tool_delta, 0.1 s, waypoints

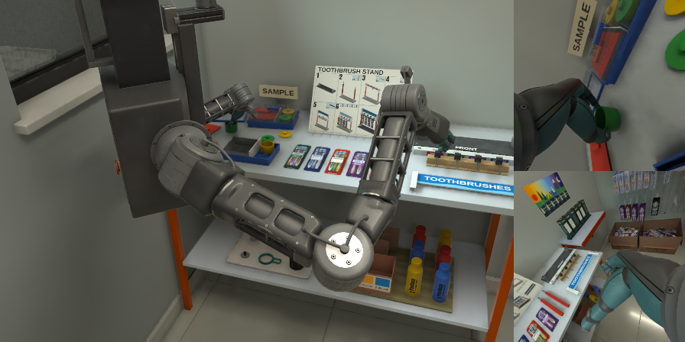R 362 529 1049, -8 65 76, 95 27 -13, 96, tips 15 -12 123, 21 106 124, 4 106 125, -13 107 122. L -147 822 1801, -54 82 19, -34 0 -94, 29, tips 15 -15 124, 15 -75 125, 6 -44 69, -10 -40 61. Base. Camera 871, -3 51 86, 100 6 0

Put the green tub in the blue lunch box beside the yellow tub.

R500500500 L496515466501500500485t500487498i501512498m500500498r500500498 B500500500
